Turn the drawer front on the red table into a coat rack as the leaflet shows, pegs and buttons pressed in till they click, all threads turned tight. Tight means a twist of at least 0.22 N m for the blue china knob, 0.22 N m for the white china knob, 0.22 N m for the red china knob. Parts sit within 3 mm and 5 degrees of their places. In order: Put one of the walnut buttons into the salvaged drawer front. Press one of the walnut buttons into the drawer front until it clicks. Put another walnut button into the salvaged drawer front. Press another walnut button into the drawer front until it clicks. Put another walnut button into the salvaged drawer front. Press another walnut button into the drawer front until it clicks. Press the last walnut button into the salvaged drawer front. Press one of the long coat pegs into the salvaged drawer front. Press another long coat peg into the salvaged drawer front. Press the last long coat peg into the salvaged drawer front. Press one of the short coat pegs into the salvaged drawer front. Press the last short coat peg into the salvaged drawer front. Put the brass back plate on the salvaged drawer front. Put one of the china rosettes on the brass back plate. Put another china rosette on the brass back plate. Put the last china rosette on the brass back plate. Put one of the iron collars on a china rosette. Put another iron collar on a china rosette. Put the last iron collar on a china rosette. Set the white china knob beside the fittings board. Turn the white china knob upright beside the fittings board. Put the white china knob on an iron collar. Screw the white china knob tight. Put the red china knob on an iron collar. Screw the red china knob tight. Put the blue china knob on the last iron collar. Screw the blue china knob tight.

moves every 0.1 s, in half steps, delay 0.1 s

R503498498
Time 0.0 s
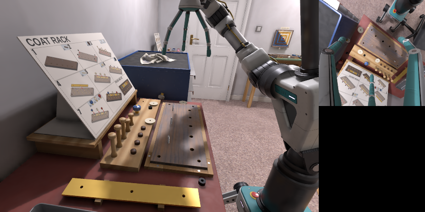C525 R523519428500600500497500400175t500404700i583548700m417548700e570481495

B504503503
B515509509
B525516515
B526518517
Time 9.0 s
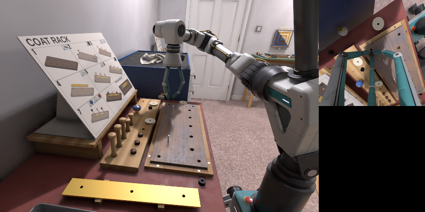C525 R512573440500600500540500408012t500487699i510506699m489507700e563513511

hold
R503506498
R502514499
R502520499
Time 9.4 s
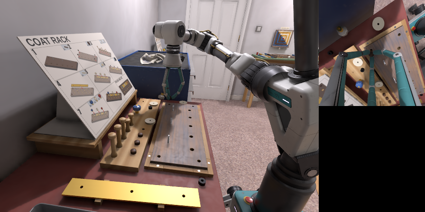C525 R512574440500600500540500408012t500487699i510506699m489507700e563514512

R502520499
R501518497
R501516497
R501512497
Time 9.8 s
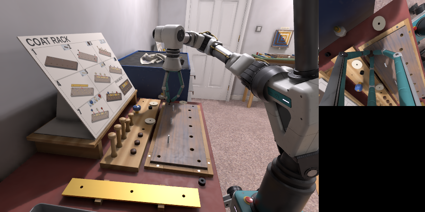C525 R512578440500600500540500408012t500487699i510506699m489507700e563515512

R503510498
hold
hold
hold
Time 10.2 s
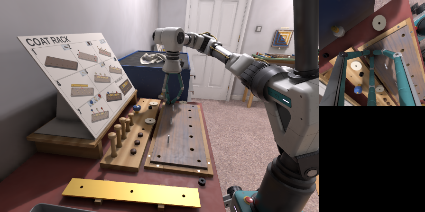C525 R512579440500600500540500408012t500486699i510506699m489507700e563516512

R502500499t500514496i484490493m518486492
R503502498t500514495m517487492
Rt500505499i495497498m506496498
R502500496t500499500i501500500m499500500
Rt500499500i502501500m499501500
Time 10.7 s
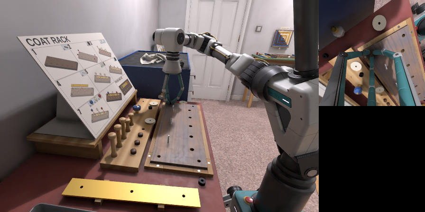C525 R512580440500600500540500408013t500486699i509505699m488507700e563516512

Rt500498500i502501500m498501500
Rt500498500i502501500m498501500
hold
Ri502501500m499501500
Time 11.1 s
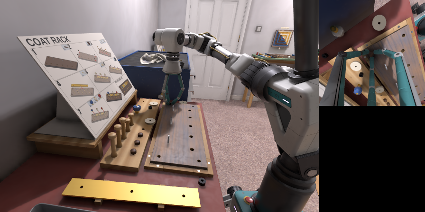C525 R512580440500600500540500408018t500483700i512507699m486508700e563516512

Rt500501500i502502500
hold
R502494499t500500499m500500499
R501486497t500499500i501500500
R499480498501500502500t500503500i498498500m504498499
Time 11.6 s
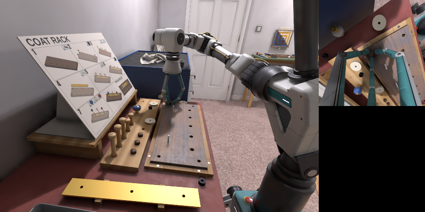C525 R512580440500600500540500408021t500483699i514509699m485509700e563516512

R498482497i496497500
R501488497t500505500m504498500
Rt500505500i496498500m503498500
Rt500501500i499500500m500499500
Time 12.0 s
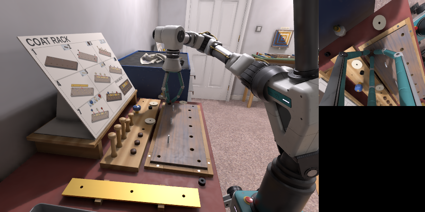C525 R511577440500600500540500408012t500487699i511506699m489507699e562515512

Rt500507498i490495497m509495497
Rt500501500i498499500m501499500
Rt500505499i494496498m505497499
Rt500511496i486492494m514492495
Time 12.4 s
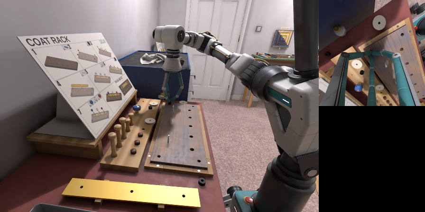C525 R512577440500600500540500408001t500492698i505503698m494503698e562515512

Rt500499501i503501501m499501501
R502498499
R502502499t500497501
R502506499
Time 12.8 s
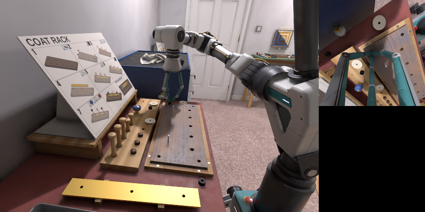C525 R512577440500600500540500408004t500492700i507504699m493504699e563515512

R501508497
R501508497
R502510499
R502514499m499501501
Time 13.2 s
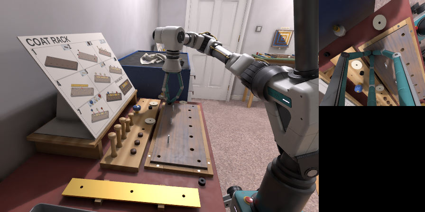C525 R511579440499600500540500408005t500491699i508504699m493504699e562516512

hold
hold
Ri498500500
Rt500505499i493497498m504497499
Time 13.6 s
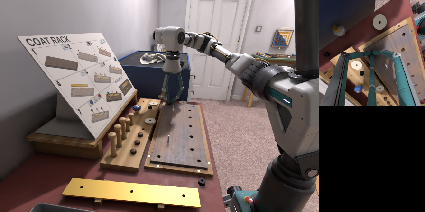C525 R511579440499600500540500408005t500490699i509504699m493504698e563516512

Rt500507498i491495497m507496498
hold
hold
R498492489
R494474475t500506498m506496498
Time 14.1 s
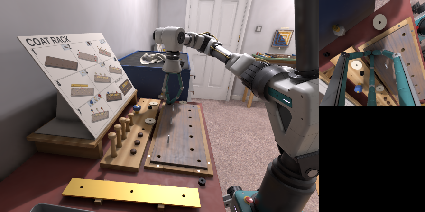C525 R511579440499600500540500408005t500490699i508504699m493504698e562516512

R478470436t500502499i496498498m502499499e453460461
R462474399t500493500i505504500m492505501e425444433
R450484371t500488501i511507501m488507502
R445490363t500489501i511507501m489506502
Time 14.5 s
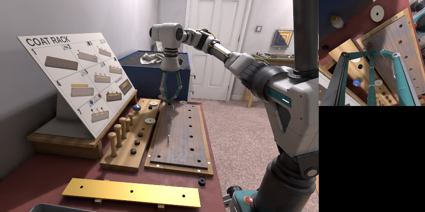C525 R507575428500600500540501408008t500488699i508504698m492505698e550507501

R446492360
R446494360
R446494360e418478383
R446494360e429478382
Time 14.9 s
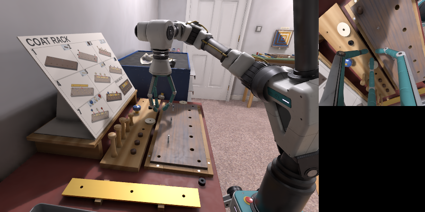C525 R497574403500600501540501408027t500480699i517510699m483509699e533500480

R448494363
R449492369
R459496394
R471502424
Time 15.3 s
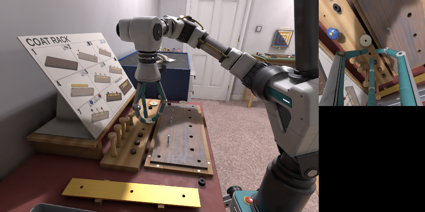C525 R488573382500600501540501408027t500480699i517510699m483509699e525498462

R486506457
R496508481
hold
hold
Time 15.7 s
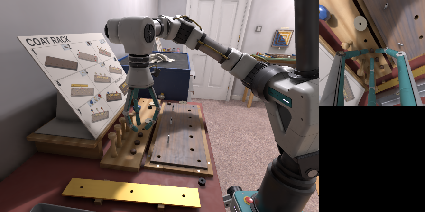C525 R484574372500600500540500408027t500480699i517510699m483509699e521499453

hold
hold
R502510499
R503520501500502500500
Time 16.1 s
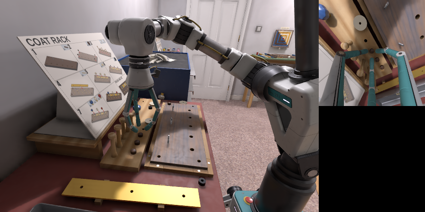C525 R484575372500600500540500408027t500480699i517510699m483509699e521499453

R503528501
R500528500t500503500i498499500m503499500
R502522499t500505500i496498500m504498500
R502514499t500505500m504498500
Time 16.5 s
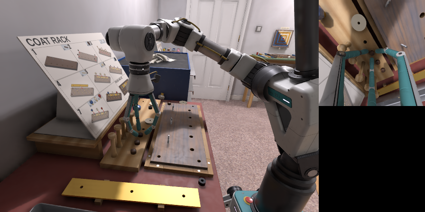C525 R484580372500600500539500408022t500483699i516509699m485509700e520501454

R502506499t500505500i496498500m504497500
Rt500505500i496498500m504497500
Rt500505500i496498500m505497500
Rt500503498i496498498m505498498
Rt500507497i491494496m510495496
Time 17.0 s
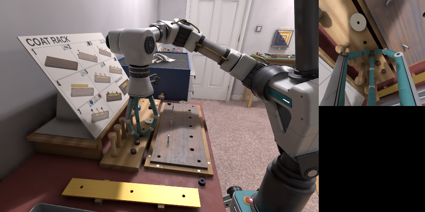C525 R484581372500600500539500408015t500487700i513508700m488507700e520502454

R503498498t500511496i486491494m514492494
R503482498
R508466505t500510497i486492495
R530460531
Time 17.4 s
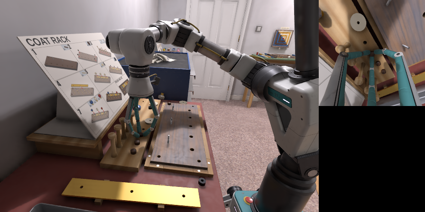C525 R484580372500600500539500408013t500488699i512507699m489506699e521501454

R560466564m514492494
R583476592e553486608
R597484607
R604488610
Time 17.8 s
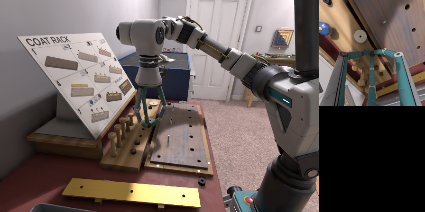C525 R495575384499600500539500408013t500488699i512507699m489506699e529498471

R605490612
R605490612501500497500
R603490613
R603490613e601536610
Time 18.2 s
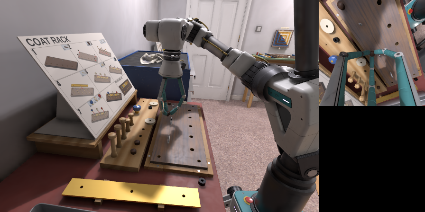C525 R513573405499600499539500408013t500488699i512507699m489506699e544501492

R605490612
R605490612
R599490606
R580494587e589578570
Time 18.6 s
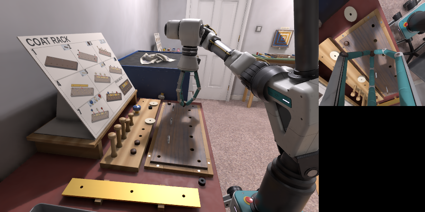C525 R528572423499600499539499408013t500488699i512507699m489506699e559507507

R561498563
R535506535
R515508514
R505506501
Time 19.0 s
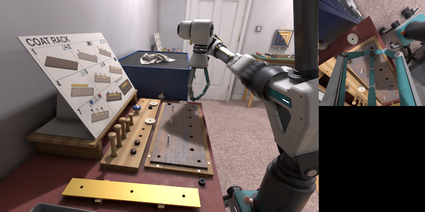C525 R540572437499600499539499408013t500488699i512507699m489506699e573519517

hold
hold
hold
R499506498
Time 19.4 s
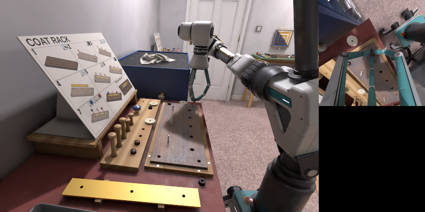C525 R541573437500600500539500408013t500488699i512507699m489506699e573519517

R499514498
R497520499
R497522499
R499518498
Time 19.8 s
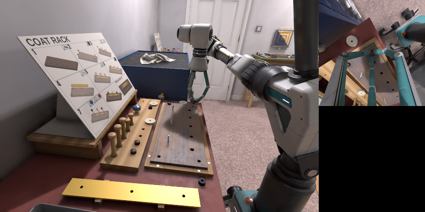C525 R540576437500600500539500408013t500488699i512507699m489506699e572520518

R501516497
R502512499
R503510498
hold
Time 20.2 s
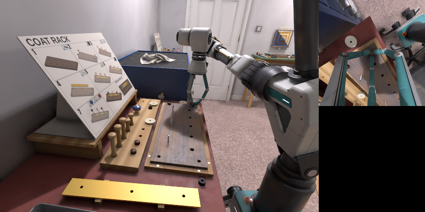C525 R540579437500600500539500408013t500488699i512507699m489506699e573521518

hold
R501498497
hold
hold
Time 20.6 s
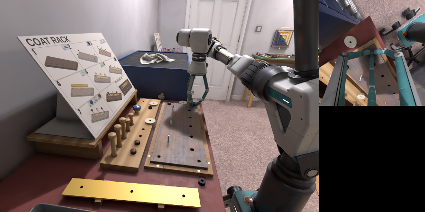C525 R540580437500600500539500408013t500488699i512507699m489506699e572522518

hold
R502500499t500512496i482491493m517491493
R501502497i483491493
R502502496t500504499i494497498m506497498
Rt500499500i501500500m499500500
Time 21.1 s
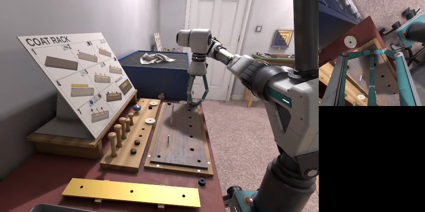C525 R540580437500600500539500408013t500488699i512507699m489507699e572522518

Rt500498500i501500500m499501500
R502498499t500498500i502501500m498501500
Rt500498500i502501500m498501500
hold
Rt500498500i500501500m498501500
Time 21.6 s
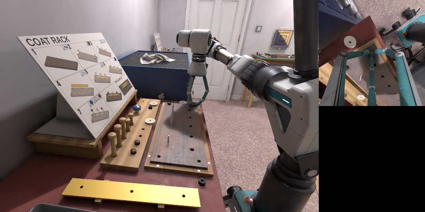C525 R540580437500600500539500408018t500485699i515508699m487508700e572522518

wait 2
R502494496
R502486496
R504480495
R504482495
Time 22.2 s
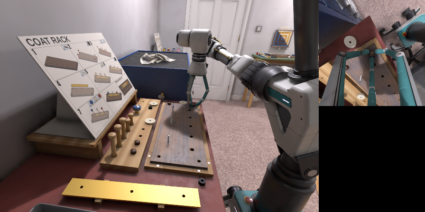C525 R540579437500600500539500408022t500483699i515509699m485509700e572521518

hold
hold
Rt500502500i498498500m502498500
Rt500504500i496497500m504497500
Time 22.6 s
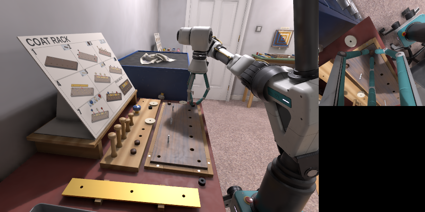C525 R540578437500600500539500408021t500484699i515509699m486508700e572521518

R502496499t500504500m504497500
Rt500504500i496498500m505498500
Ri497498499m503499499
Rt500510497i487492495m513493495
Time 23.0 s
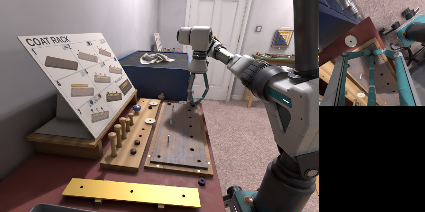C525 R540578437500600500539500408009t500489699i510506699m491505699e572521518

Rt500501499i498499499m502499499
Rt500509497i489494496m511493496
Rt500498502i503502502m497502502
Rt500503499i495498498m505497498
R501500497t500498502i503502502m497502502
R501502497t500498501m497502501
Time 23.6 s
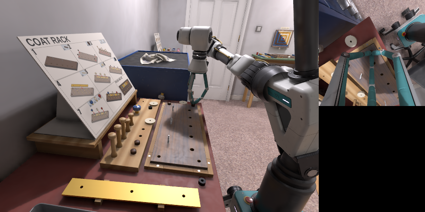C525 R540578437500600500539500408001t500492699i506503698m495503698e572521518

R502506496
R503508498
R503510498
R502512499
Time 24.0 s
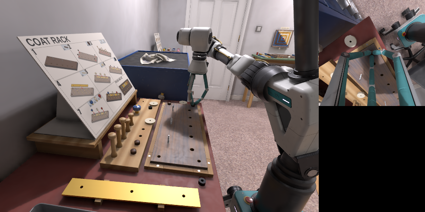C525 R540579437500600500539500408006t500490700i508504700m492505699e572521518

R501512497
R501512497
hold
hold
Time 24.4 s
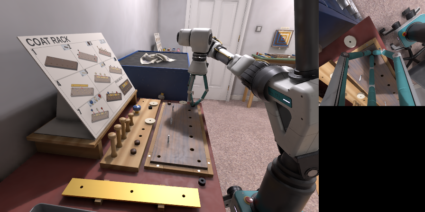C525 R540579437500600500539500408006t500490699i508504699m492505699e572521518

R500486496t500501500
R496460489t500497500i503503501m497502501e496480493
R475440462t500490500i509506500m491505501
R451432429t500489500
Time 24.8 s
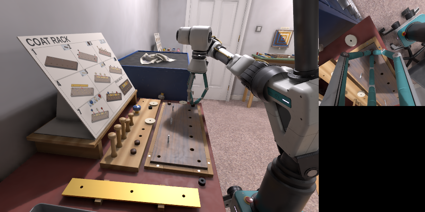C525 R539574435500600500539500408015t500486699i512507700m488507700e570518516

R429452401t500494500m494503500
R417474385
R413490379e394444401
R412496378i500499500e402454400
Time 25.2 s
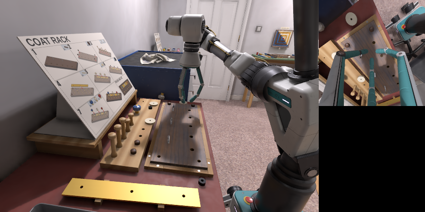C525 R525568416501600500539500408028t500480699i518511699m482510700e550504500

R411498379e410464398
R412498380499498503500
R411500379
R411498379
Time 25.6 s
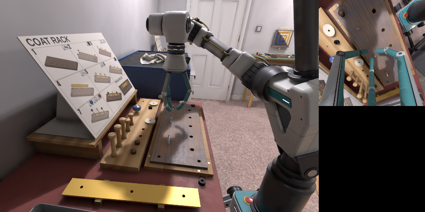C525 R511568397501600501539500408027t500480699i518510699m482510700e538499484

R411498379
R412498380
R413502382e447506380
R417510389e455514382
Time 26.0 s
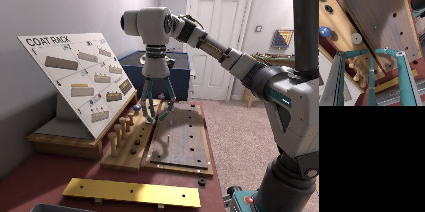C525 R493568373501600501540500408027t500480699i518510699m482510700e523498456

R438522416e468516412
R461534447
R483532475
R495522491
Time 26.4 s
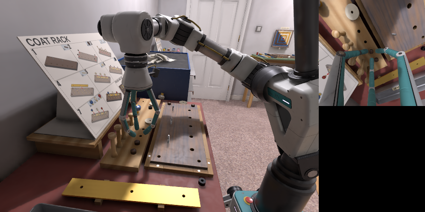C525 R484574361501600501540500408027t500480699i518510699m482510700e518500443

R501510497
hold
hold
hold
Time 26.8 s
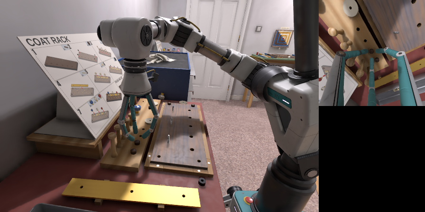C525 R483575361500600500540500408027t500480699i518510699m482510700e518501443

hold
R502506499
R500516500
R500526500499500498500
R502528499t500503500i497499500m504498500
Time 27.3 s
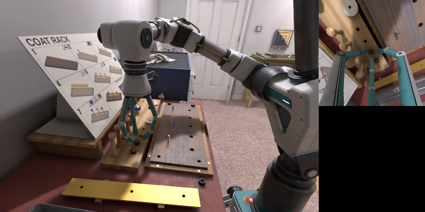C525 R483578361500600500540500408027t500480699i518510699m482510700e517502444

R502522499t500505500i496498500m505497500
R502514499t500505500i496498500m505497500
Rt500505500i496498500m505497500
Rt500505500i496498500m505497500
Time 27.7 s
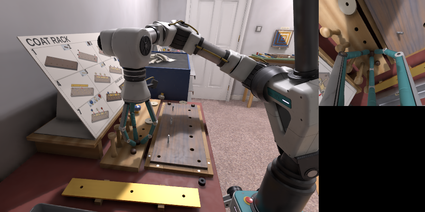C525 R483581361501600500540499408017t500486700i513508700m487507700e517504444

Rt500499500i496498500m501500499
Rt500503498i496497498m506497497
Rt500508497i491495496m511494495
R502496496t500509497i491495496
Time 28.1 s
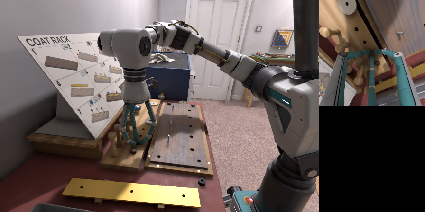C525 R483581361501600500540499408014t500486699i512506699m489506699e517504444

R502484496
R507470496t500507498i490495497m510493497
R534460487
R568462473501498502500i490495496
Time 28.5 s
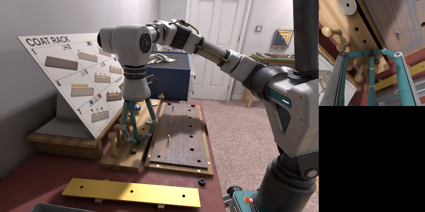C525 R484578361501600500540499408013t500487699i512507699m489506700e517503444

R602468460501490502500
R623478452500480500500
R631482449500466500500
R632486448500454500500
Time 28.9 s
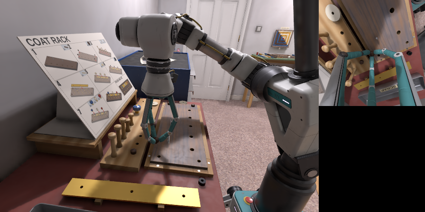C525 R504573353500600500549500413013t500487699i512506699m489506700e520497441

R631486449499446498500
R623486452499446498500
R597492463499454498500e501494467
R568498473500464500500
